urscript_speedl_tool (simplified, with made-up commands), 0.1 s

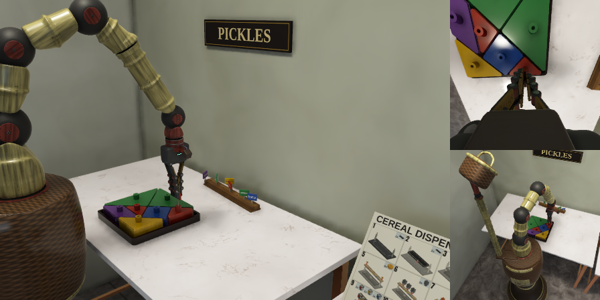R -180 627 1448, 0 100 1, 77 -1 64, 5. Base. Camera 757, 0 31 95, 100 1 0

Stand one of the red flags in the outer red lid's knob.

speedl(in_tool([0.001, -0.009, 0.024, 0.00, 0.00, 0.00]), a=5)
rq_move(255)
set_base([0.000, 0.000, 0.00])
